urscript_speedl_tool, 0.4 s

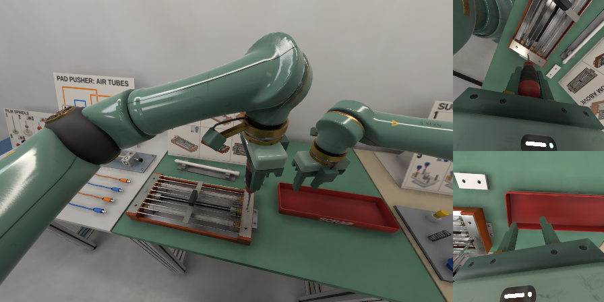R 229 371 253, 0 100 0, 100 0 8, 45. L 59 270 204, 0 100 0, -13 0 99, 29. Base. Head -8 43. Camera 472, 0 68 73, 100 0 0

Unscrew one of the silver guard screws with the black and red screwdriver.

speedl(in_tool([0.000, 0.000, 0.000, 0.00, 0.00, 0.00]), a=5) # right
rq_move(150) # right
speedl(in_tool([-0.001, -0.001, -0.013, 0.00, 0.00, 0.00]), a=5) # left
rq_move(255) # left
set_base([0.000, 0.000, 0.000])
set_head([0.00, 0.00])
